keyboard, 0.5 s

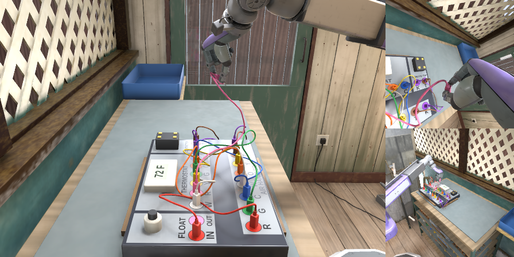R 66 192 753, 17 98 13, -62 0 79, 0, tips 15 40 121, 16 62 122, 7 32 70, -8 29 64, -17 31 57. Base. Camera 467, 0 40 92, 100 0 0

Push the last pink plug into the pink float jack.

> a19 f41 s92 k9 e3 j12 thumb 1 1 0
